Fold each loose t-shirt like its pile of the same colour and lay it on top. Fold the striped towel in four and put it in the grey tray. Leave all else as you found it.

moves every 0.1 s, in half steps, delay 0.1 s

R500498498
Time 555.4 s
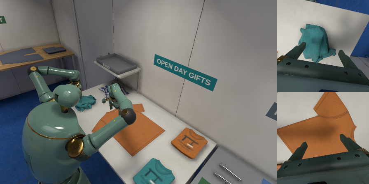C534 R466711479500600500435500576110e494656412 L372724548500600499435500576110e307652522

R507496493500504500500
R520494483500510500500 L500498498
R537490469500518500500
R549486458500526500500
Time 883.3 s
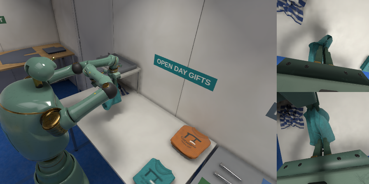C534 R442676505531590530569500428006e466625429 L462678525504600504569500428005e390642527

hold
hold
hold
hold
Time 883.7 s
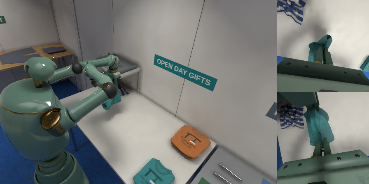C534 R442676505531590530569500428006e466625429 L462677525504600504569500428005e390642527

hold
hold
hold
R497498492500494500500 L493498495498494500500
R494498483498488498500 L487498492496488500500
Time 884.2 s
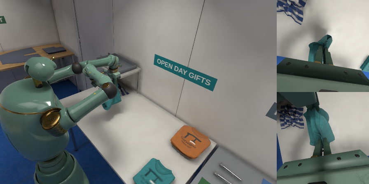C534 R442676505531590530570500428006e466625429 L461677525504600504570500428005e390642527

R493500475498482498500 L480498488496480499500
R490500469496476499500 L474498485494476499500
R490502465496472497500 L470500484492474499500
R490502465496470497500 L468500482492472499500
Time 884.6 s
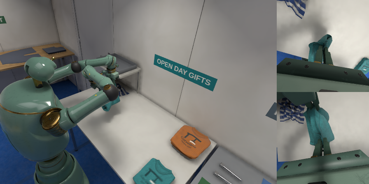C534 R440676500528590533580497440006e469625425 L457678522505600501580497440005e386642532

R488502465494470497500 L463502478492470499500
R488502465494470497500 L463502478492468499500
R488502467496470497500 L461502479492470497500
R490504469496470497500 L461504481494470497500
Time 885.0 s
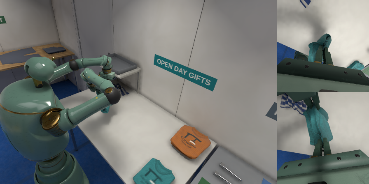C534 R438677492523591535591493459006e472625418 L450678518507600497591493459005e380641539

R490504469496470497500 L459504481494470499500
R490504471498470496500 L459504479494470499500
R490506471498470498500 L457506479494468497500
R488508471496470499500 L457508479494468497500
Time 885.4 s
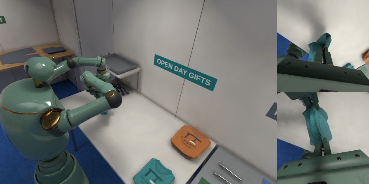C534 R436678486517591538598490481006e474626411 L441680514510599495598489481005e373640545

R489508473496470497500 L457508479494470499500
R489508475496470497500 L457508477494470499500
R489508475496470497500 L459506475494470497500
R487508475498468496500 L458506473496470497500
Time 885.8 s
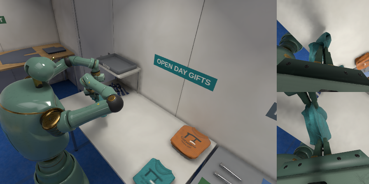C534 R433680480510592538599488504006e476628406 L432681509513599494599487504005e365639550

R487508475498470498500 L458508471496470499500
R487508475496470499500 L460508469496468499500
R487506477496470499500 L460506469496468499500
R483506480498468498500 L458508469496470500500
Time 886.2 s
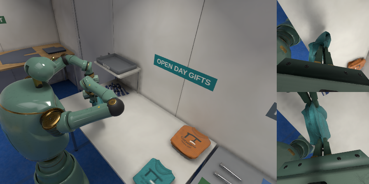C534 R431682475503593537595486527006e478630401 L424683503517598495595485527005e360636552

R483508480498470498500 L458508469496470500500
R485508478498470498500 L458508467496470499500
R485508478498470500500 L457506465498470498500e492482499
R485508480496470500500 L457508465498470500500
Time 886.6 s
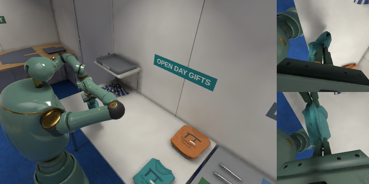C534 R428684471495593536587486548006e479632398 L414685496519598496587485548005e357632552

R486508482496470499500 L460508467496472500500
R486506484498474498500 L462506468496474499500
R488504487498480498500 L467504474498478498500
R491504489498484500500 L475504481498484500500
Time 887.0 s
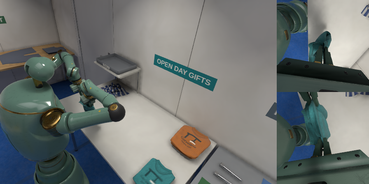C534 R425685467489594533575486565006e479634395 L406686489520598499575486565005e356628551

L489502489
hold
hold
hold
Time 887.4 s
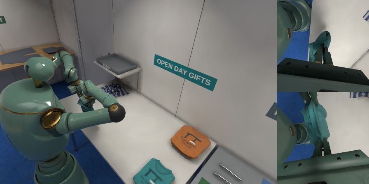C534 R424686466487594531571487569006e480634395 L404687488519598499572487568005e356625550

hold
hold
hold
hold
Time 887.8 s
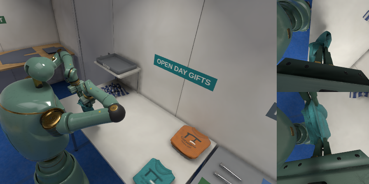C534 R424686466487594531572487569006e480634395 L404687488519598499572487568005e356625550

hold
hold
hold
hold
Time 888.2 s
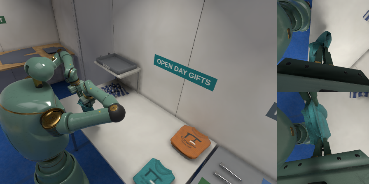C534 R424686466487594531572487569006e480634395 L404687488519598499572487568005e356625550

hold
hold
B500496500
B500491500
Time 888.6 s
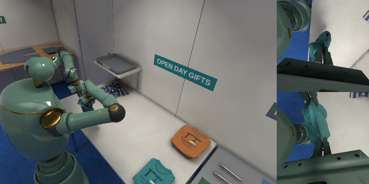C534 R424686466487594531572487569006e480634395 L404687488519598499572487568005e356625550

B501485500
B501480499
B501475500
B501470500
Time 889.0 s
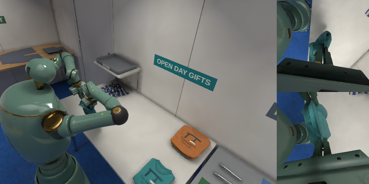C534 R429686461487594531572487568006e484634390 L409687482519598499572487568005e361625545

B502464500
B502460500
B502456500
B502452500
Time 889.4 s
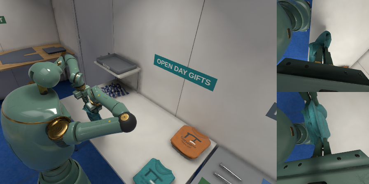C534 R440686449487594531572487568006e494634380 L420687471519598499572487568005e371625535

B502448500
B503445499
B503442499
B503440500
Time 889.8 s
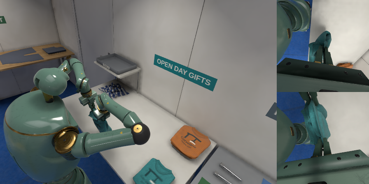C534 R455686433487594531572487568006e509634363 L435687454520598499572486568005e386625518

B503438500
B503437500
B503436500
B503436499
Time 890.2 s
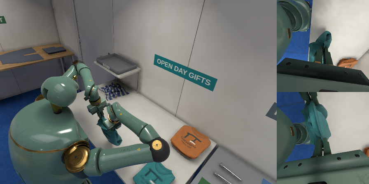C534 R473686413487594531572487568006e527634344 L453687434519598499572486568005e404625499

B503436499
B502436500
B502437500
B503439500
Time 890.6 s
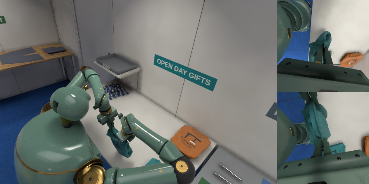C534 R492686393487594531572487568006e545634324 L472687414519598499572487568005e422625479

B503441500
B503444500
B502447500
B502450499
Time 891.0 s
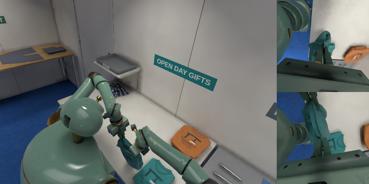C534 R509686374487594532572487568006e562634305 L489687396519598499572487568005e440625460

B502454499
L498500500 B502458500
B502462500
B502467500
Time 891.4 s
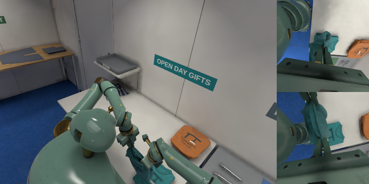C534 R522686360487594532572487568006e576634290 L502687381519598499572487568005e453625445

B501472500
B501478500
B501483500
B501488500
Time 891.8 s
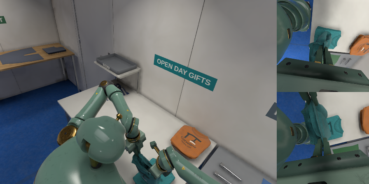C534 R530686352487594532572487568006e584634281 L510687373519598499572486568005e462625436

B500493500
hold
hold
hold
